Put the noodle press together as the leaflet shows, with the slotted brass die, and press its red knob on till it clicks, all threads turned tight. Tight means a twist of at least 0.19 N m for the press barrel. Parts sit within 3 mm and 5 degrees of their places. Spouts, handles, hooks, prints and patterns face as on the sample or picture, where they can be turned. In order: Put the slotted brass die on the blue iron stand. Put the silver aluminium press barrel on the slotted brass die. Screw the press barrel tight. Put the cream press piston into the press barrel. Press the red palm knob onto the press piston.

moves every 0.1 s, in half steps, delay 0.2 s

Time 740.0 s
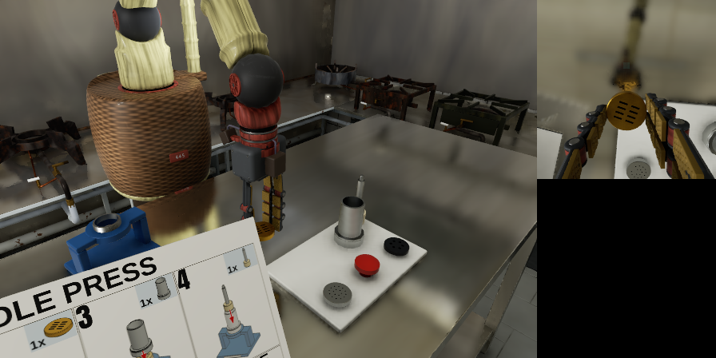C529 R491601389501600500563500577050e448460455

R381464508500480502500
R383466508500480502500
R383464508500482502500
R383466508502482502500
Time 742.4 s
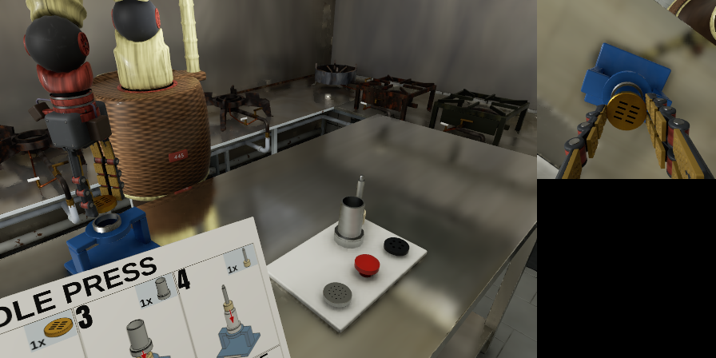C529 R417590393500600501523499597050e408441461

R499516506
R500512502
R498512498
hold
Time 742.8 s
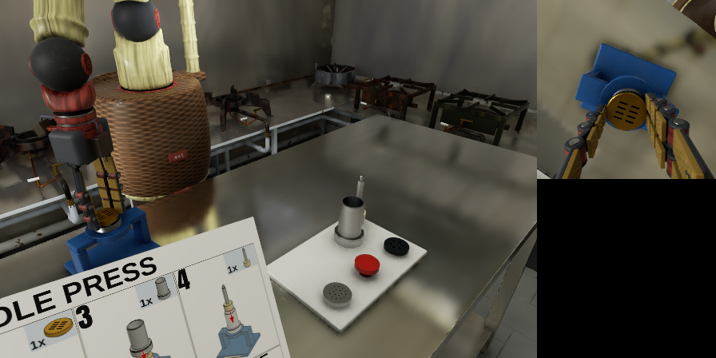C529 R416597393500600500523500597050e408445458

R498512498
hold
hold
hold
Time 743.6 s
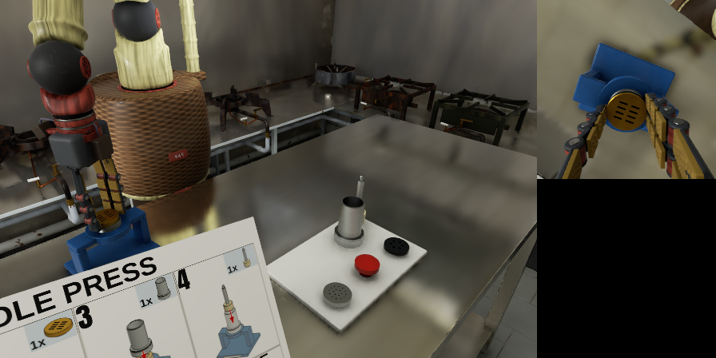C529 R416597393501600502523498597050e408446456

hold
hold
R499508508
R501508516
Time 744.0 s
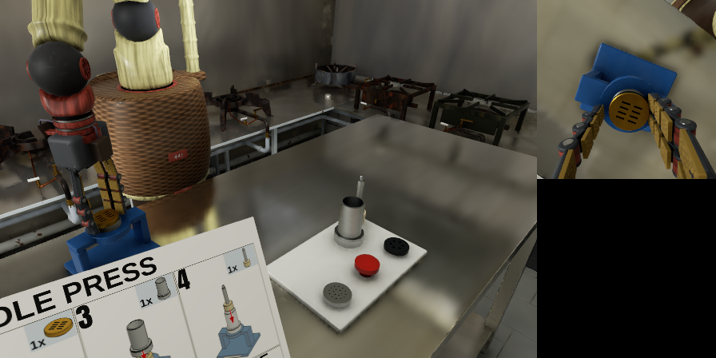C529 R416597392500600502523498597059e409446456

R501506516496500501505
R499502504
R501488496498504500500
R504472499498514500500
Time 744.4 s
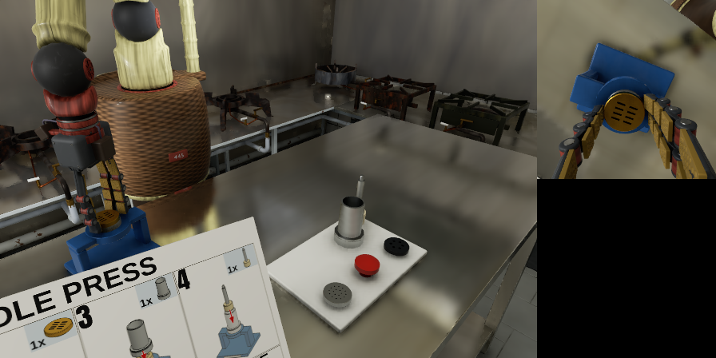C529 R416598394500600501523499597058e409446457

R526458504498520500500
R557454512498524500500
R589462515500524500500
R605474514500522500500
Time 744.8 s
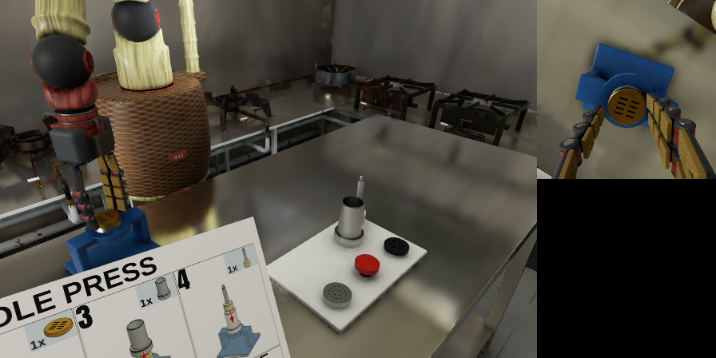C529 R418594393500600500531500595058e409443459

R609484513500522500508
R609488513500522500500
R609488515500524498500
R611488517500524498500
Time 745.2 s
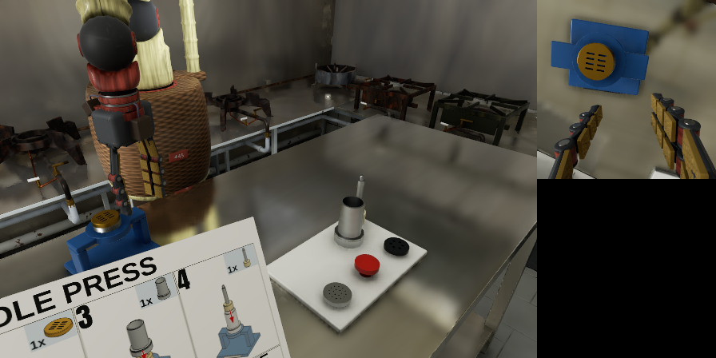C529 R438589395500600500546500589067e419441463

R611488517500522498500
R611488517500522498500
R609488515500522498500
R609488515500524498500
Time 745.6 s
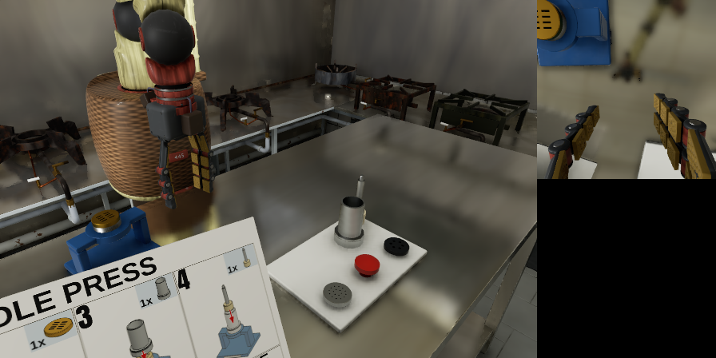C529 R460587398500600500560500580072e430442465

R609486513500524498500
R609488515500522498500
R609486515500522498500
R607488515500522500500
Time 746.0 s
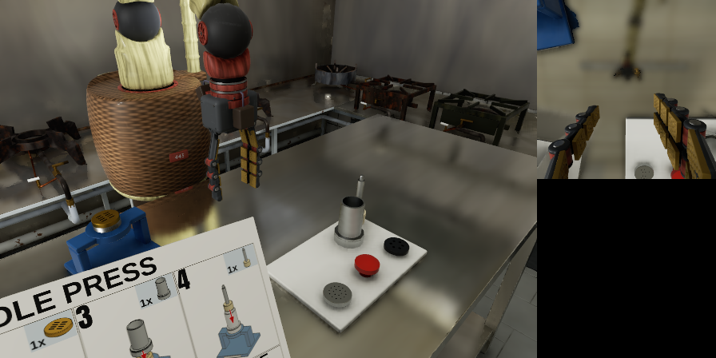C529 R483585401500600500572500569072e441445467

R607490513500522498500
R607494513498522498500
R605504514498524498500
R603518514500524498500
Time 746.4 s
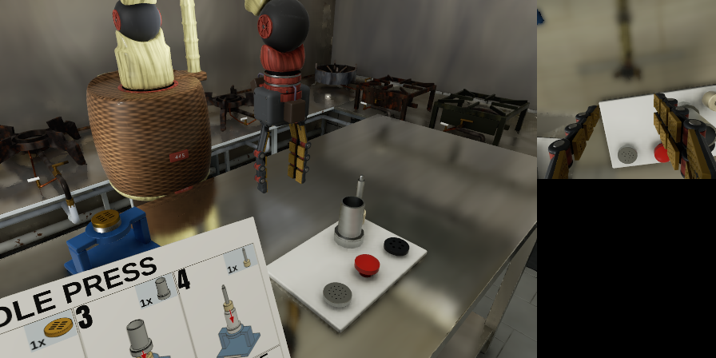C529 R506583404499600500582501557072e452449468

R599532513500522498500
R594538510500522498500
R578534509498522498500
R556526508498522498500
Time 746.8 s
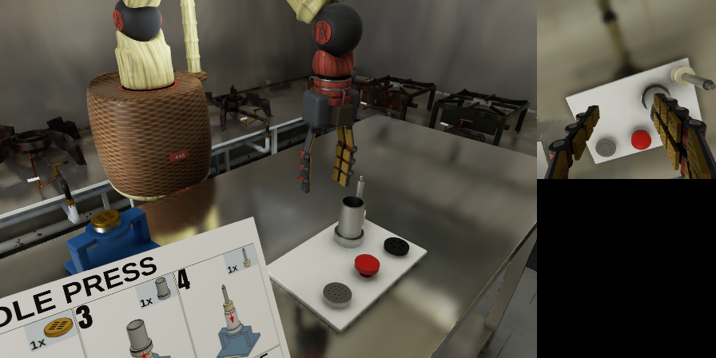C529 R528587407499600500591501543072e465459468

R532514505498518498500
R512502502
R498498500500502498500
hold
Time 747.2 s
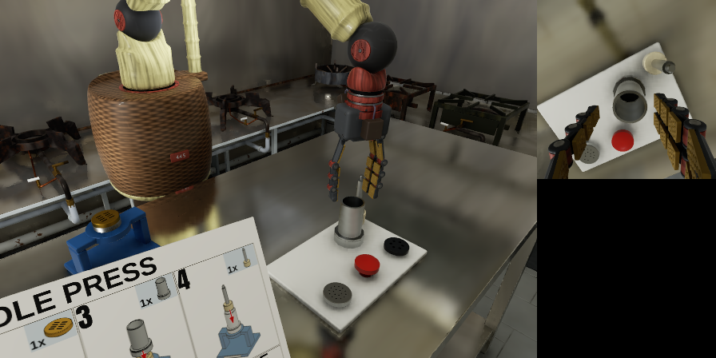C529 R541593408499600500596501528072e473468468

hold
R498510500
R500524500
R498540502
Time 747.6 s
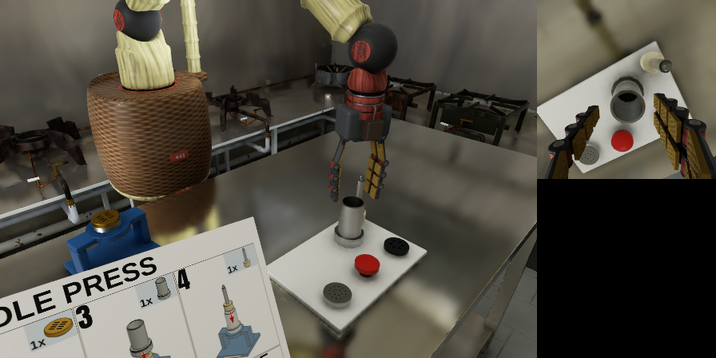C529 R541593408500600500596500528072e473468467

R498542502
R496538501
R498524500500500498468
R496512501
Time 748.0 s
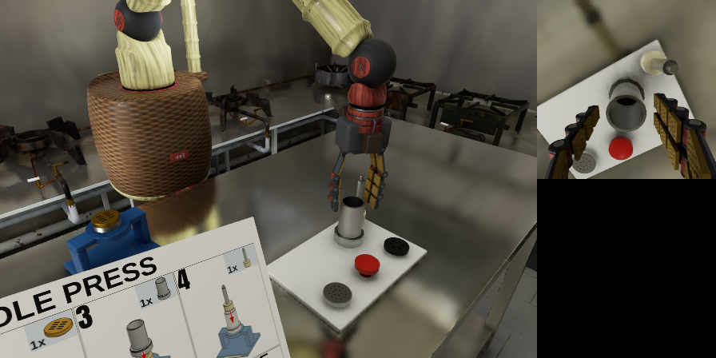C529 R542601408500600500596500528072e475473466

hold
R498496502498500500500
R498496500
hold
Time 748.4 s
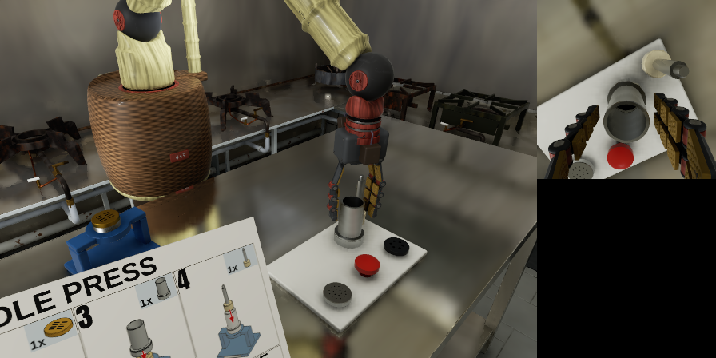C529 R542605408500600500596500528072e475475465

hold
hold
hold
hold
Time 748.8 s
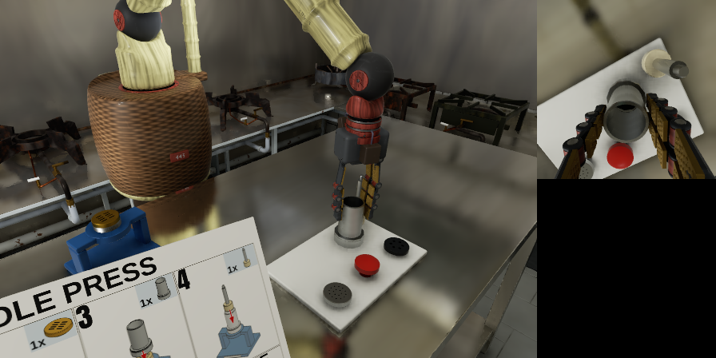C529 R542605408500600500596500528050e475475465

hold
hold
R496494501
hold
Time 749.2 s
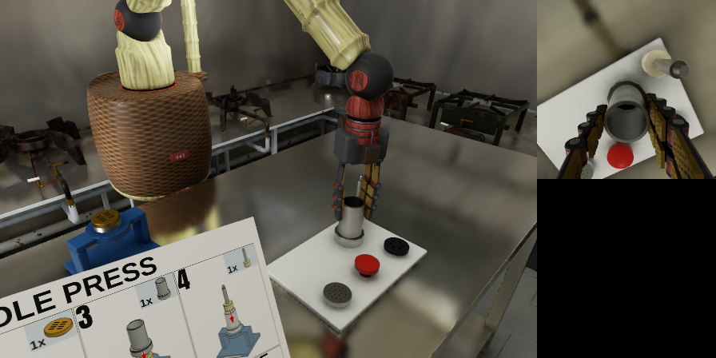C529 R542605408500600500596500528049e475475465

hold
hold
R496484501500484500500
R490472500500468500500
R478460498500460500500
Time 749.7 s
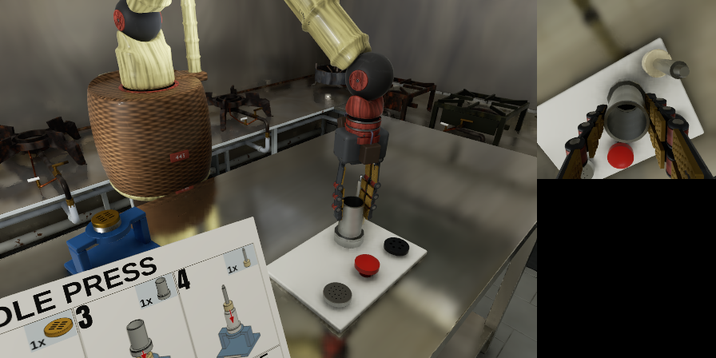C529 R542605408500600500596500528049e475475465

R462454497502462500500
R444452494500462500500
R432458494500460500500
R422466493500460500500
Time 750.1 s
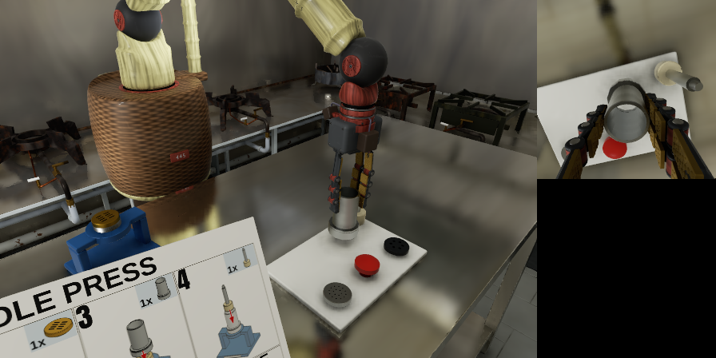C529 R537598407500600500585500553049e472469466

R420472492502460500500
R418476492502460500500
R420480492502460502500
R421478490500460502500
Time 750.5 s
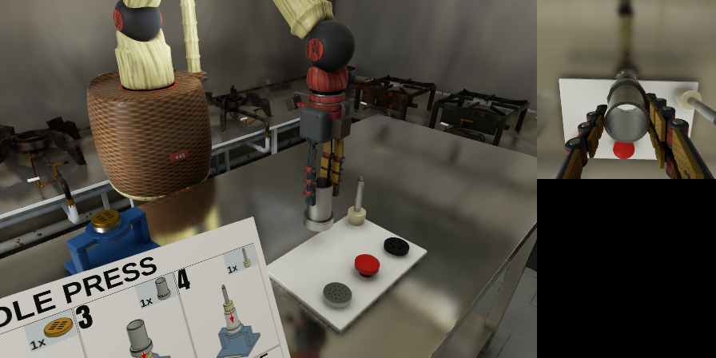C529 R522592406501600500567499575049e463459467

R418480492500460502500
R418480492500462500500
R418478492500462500500
R418480492500460500500
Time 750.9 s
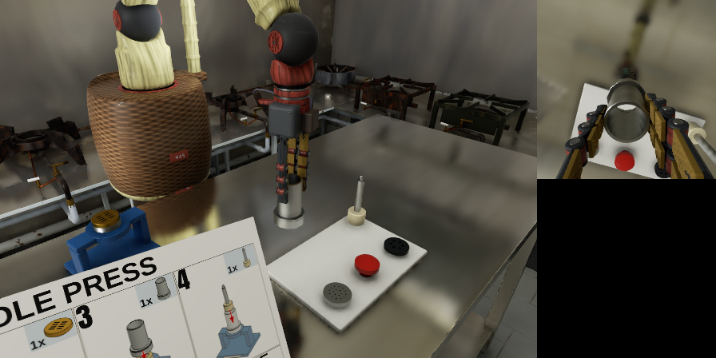C529 R506589404500600500543500590049e454452467

R418480492500460502500
R418480492500460502500
R420478492500460500500
R420480492500460500500
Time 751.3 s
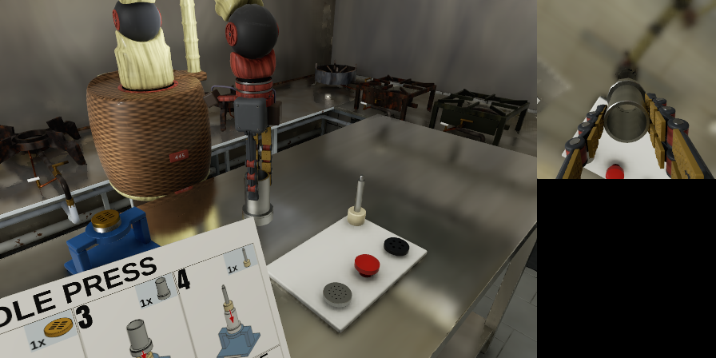C529 R490585402500600500516500599049e445447467

R418480492500460500500
R418480492502460502500
R420480492500460502500
R420480492500460502500
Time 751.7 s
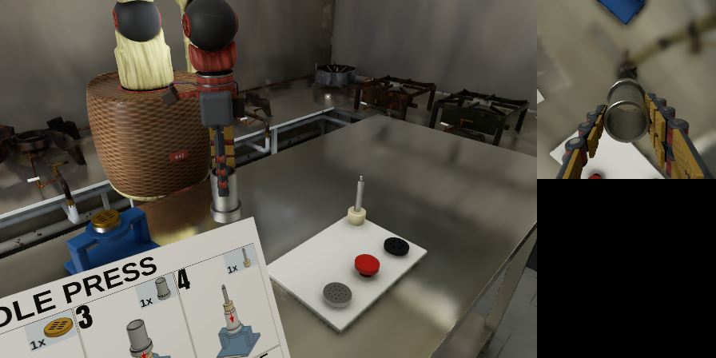C529 R473582400501600500488500599049e436442468

R420480492500460500500
R420480492500462500500
R420480492500462502500
R420480492500460502500
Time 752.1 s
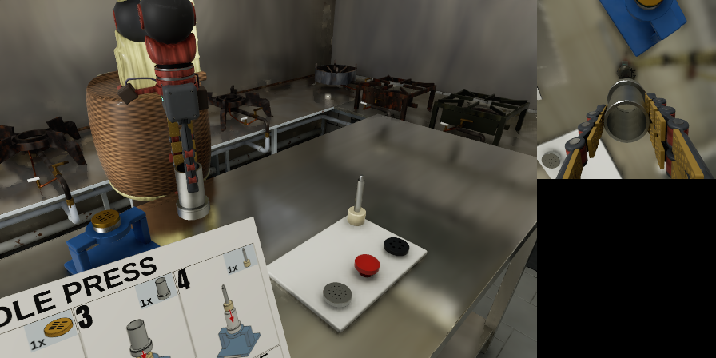C529 R457579398501600500461500592049e427438469

R422480494500460502500
R422482494500460500500
R420482494500460500500
R420484494500460500500
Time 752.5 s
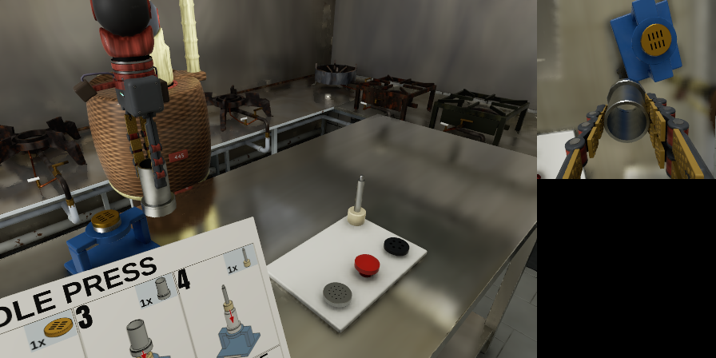C529 R441576396500600500437500578049e419435470

R422486494500460502500
R430490494500460502500
R440490494500460502500
R456492496500460502500
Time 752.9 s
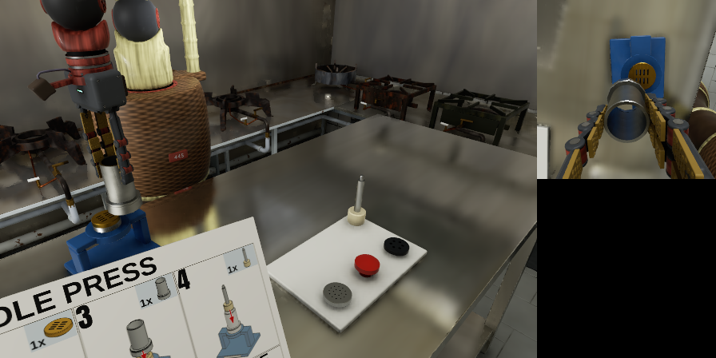C529 R425573394501600500418500557049e412433471

R470494499500464500500
R486496502500476500500
Re502496490
R499494504
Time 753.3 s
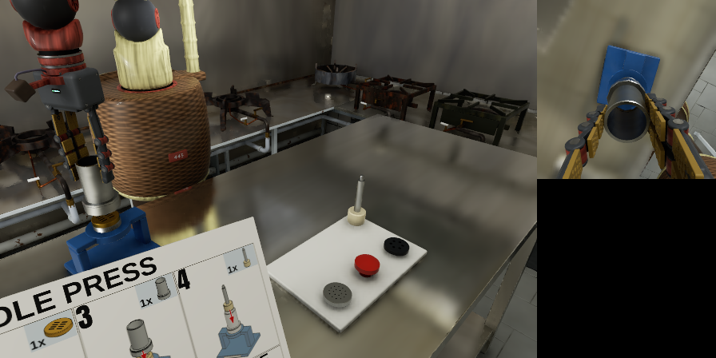C529 R416573393500600501406500533049e407433471

hold
hold
hold
hold
R503496505
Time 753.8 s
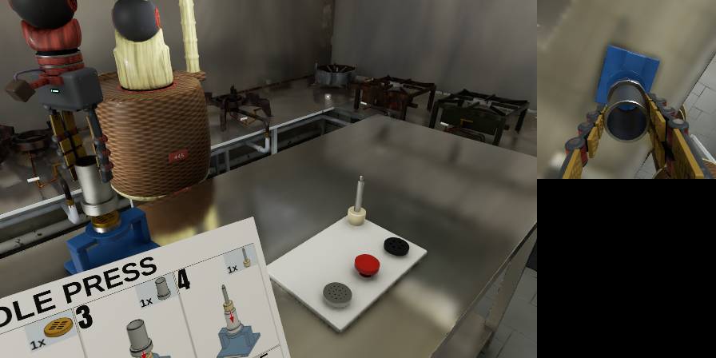C529 R416573393500600501405500531049e407433470

hold
hold
R501496504
hold
hold
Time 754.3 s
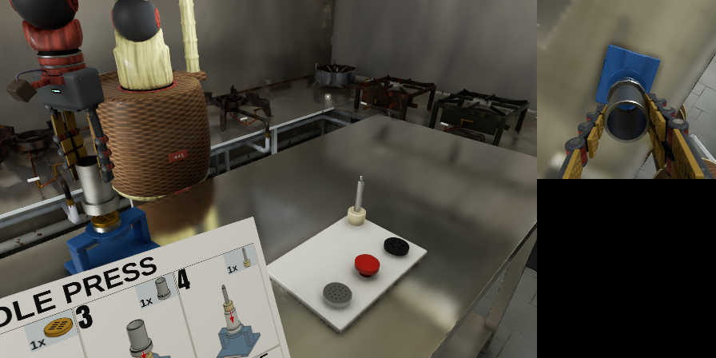C529 R416573393500600501405500532049e407433470

R499510504
R501524504
R501530504
R502522502
R500516502
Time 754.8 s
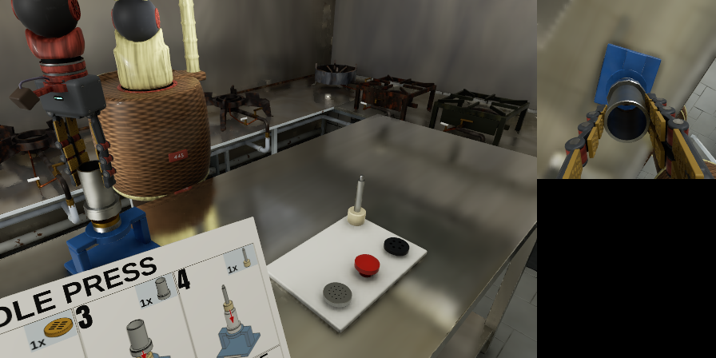C529 R416577394500600501405500532049e407434469

R499514504
R499514504
R501514504
R501508504
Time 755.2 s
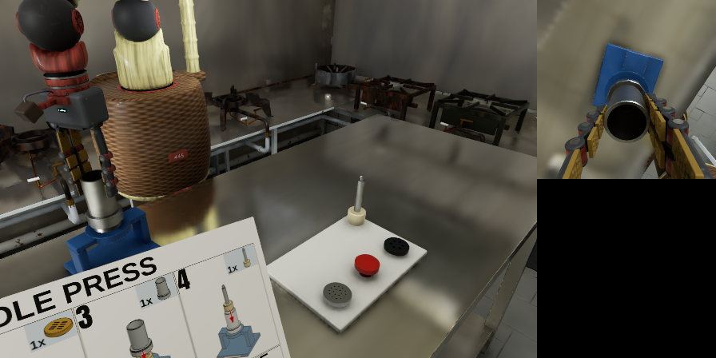C529 R416581393500600501405500532049e408436466

hold
hold
R501506504500546500500
R501506504500592500500
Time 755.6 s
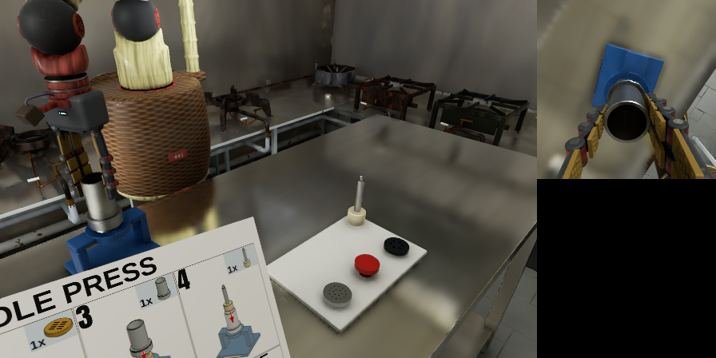C529 R416582393500600501405500532049e408437465

R501506504500618500500
R501506504500620502500
R501506504500620502500
R501506504500620500500
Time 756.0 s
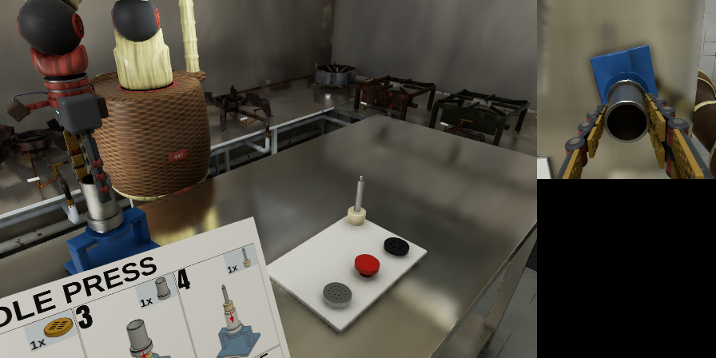C529 R416582393500600500440500580049e408437465

R501506504500620500500
R503506505500620500500
R503506505500620500500
R503506505500620500500
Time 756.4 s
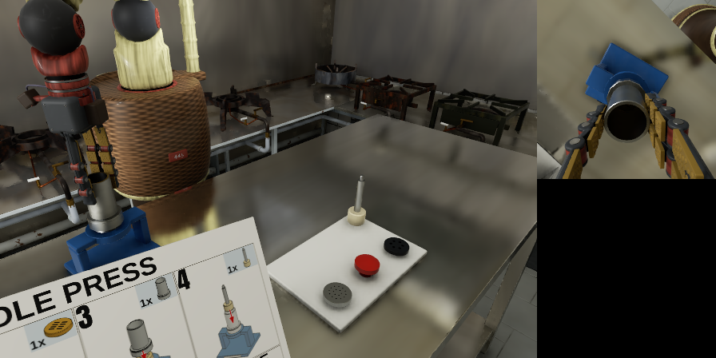C529 R416582393500600500519500598049e408437465

R503506505500620500500
R503506505500622500500
R503506505500622500500
R503506505500620500500
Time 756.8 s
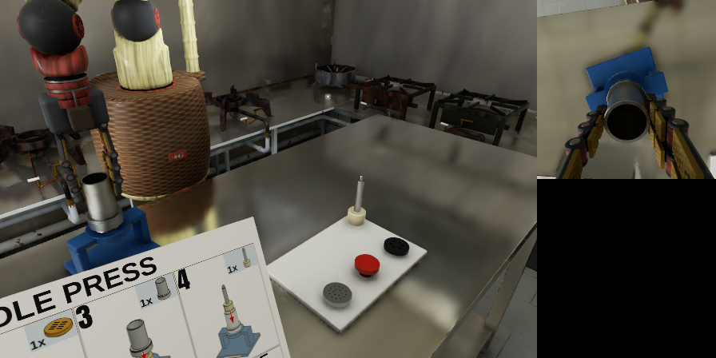C529 R416582393500600500586500552049e408437465

R503506505500620502500
R503504505500620502500
R503504505500620502500
R503504505500620502500
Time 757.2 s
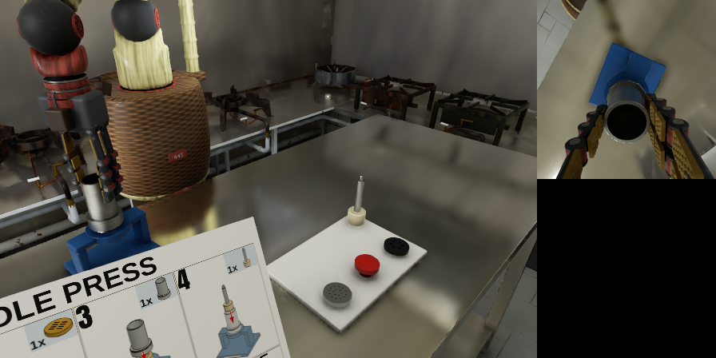C529 R416582393500600500596500471049e408437465

R503504505500620502500
R503504505500620500500
R504504503500620500500
R504506503500614500513
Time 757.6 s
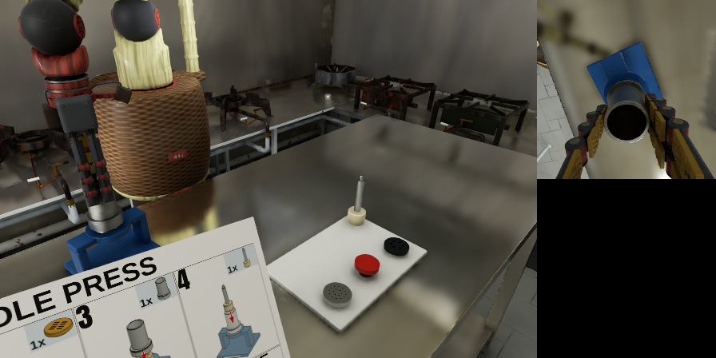C529 R416583393500600500543500410049e408437465

R504506503500574500500
R504506503500532500500
hold
hold
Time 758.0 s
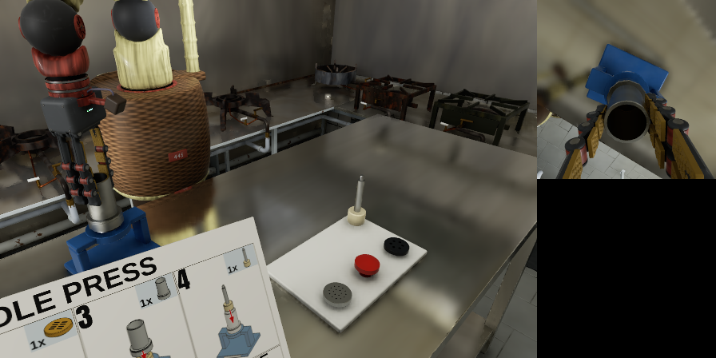C529 R416583393500600500481500402050e408438465

hold
R499492508500492500500
R499494506500454500500
R500496502500410500500
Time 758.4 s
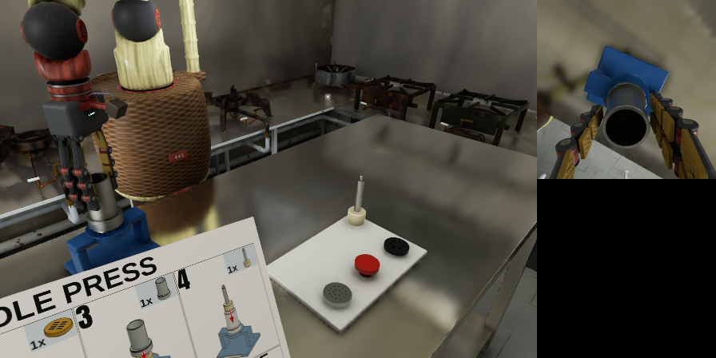C529 R417584393500600500480500402062e408438465

R500498502500386500500
R502498502500382500500
R501496504500380498500
R499496504500380498500
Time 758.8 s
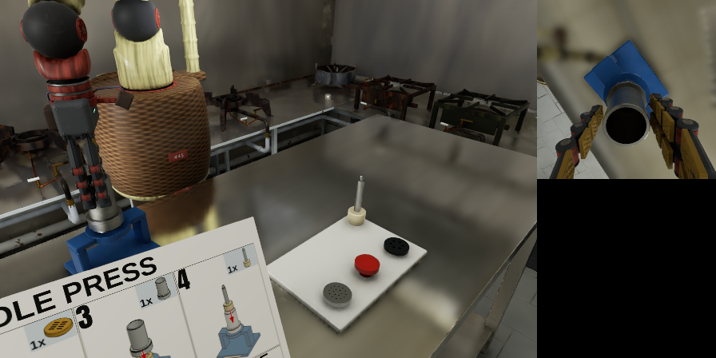C529 R416584393499600500540500408062e408438465

R499496504500382500500
R500496502500382500500
R502496502500380500500
R500498502500380500500
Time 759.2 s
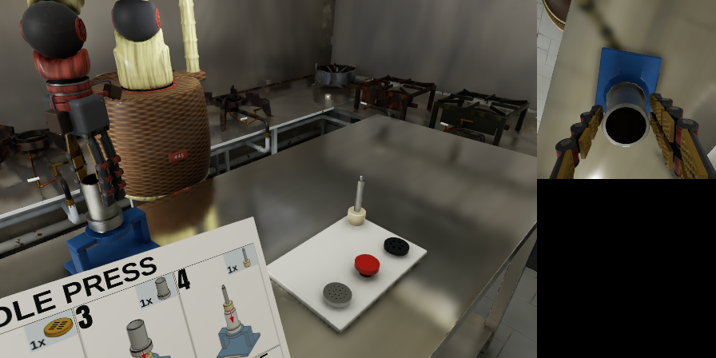C529 R416584393500600500595500468062e408438465

R499498504500382500500
R499496504500382500500
R501496504500382498500
R501496504500380498500
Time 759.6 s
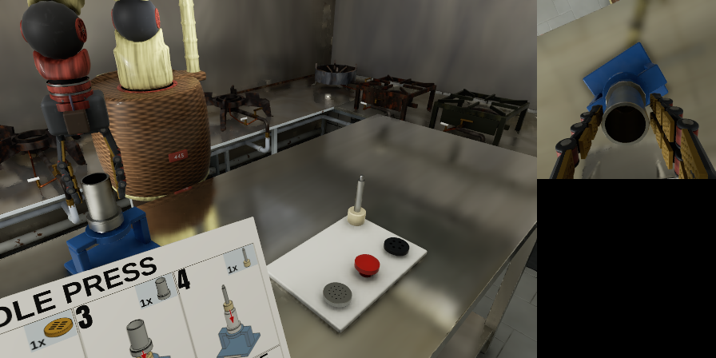C529 R416584393500600500587500549062e408438465

R500498502500380500500
R500498502498382500500
R502498502500382500500
R501496504500382500500
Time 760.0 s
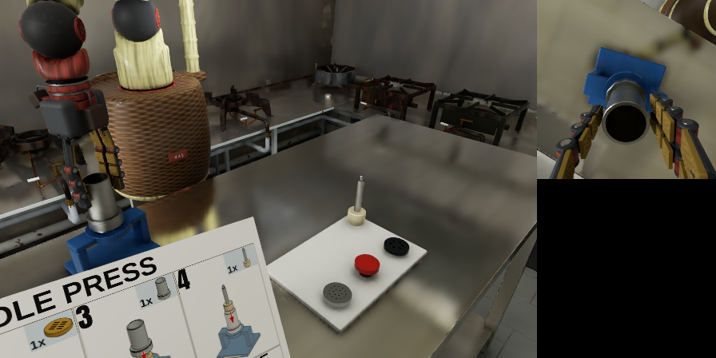C529 R416584393500600500522500598062e408438465

R499496504500380500500
R499496504500380498500
R499496504500382500500
R502496502500390500478
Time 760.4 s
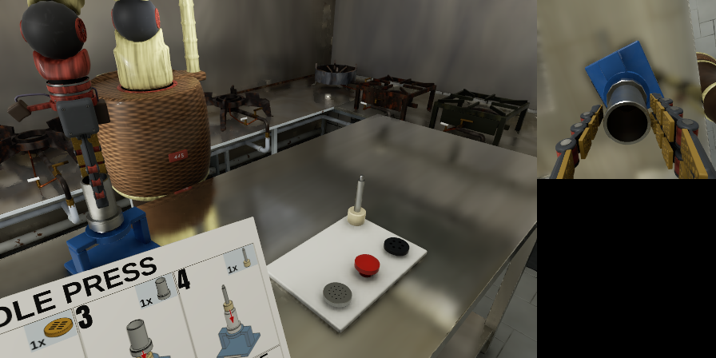C529 R416584393500600500442500582062e408438465

R501496504500424500500
R501496504500464500500
R499496504498490500500
hold
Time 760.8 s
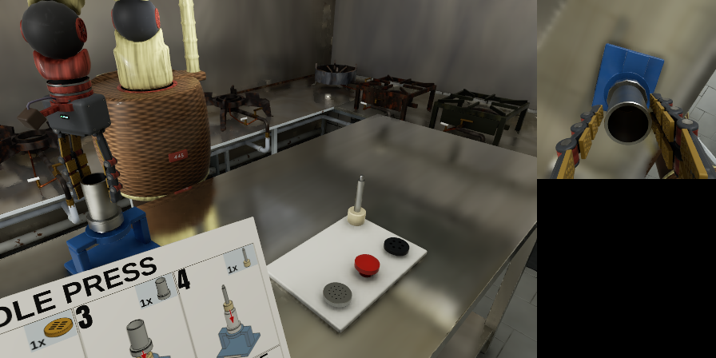C529 R417584393500600501405499530060e408438465

R502498502
hold
hold
hold
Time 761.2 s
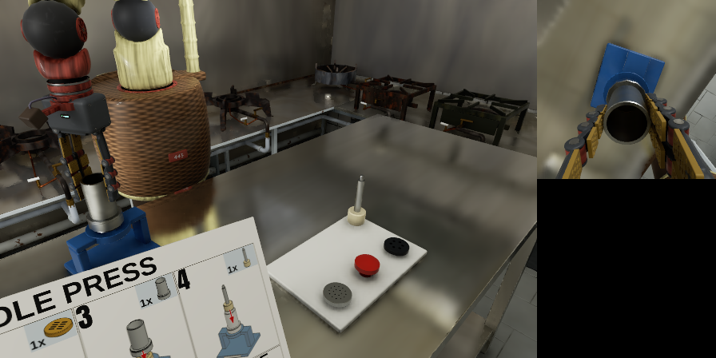C529 R416584394500600500404500528050e408438466

hold
R502498502500546500500
R502498502500594500500
R502498502500618500500
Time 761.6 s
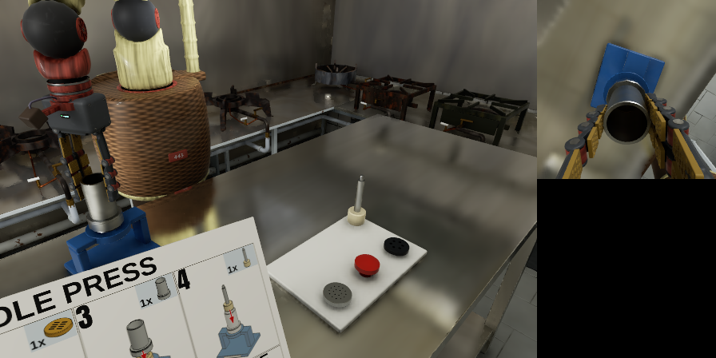C529 R416584394500600500405500530049e408438465

R502498502500620500500
R502498502500620500500
R502498502500622500500
R501498504500622500500
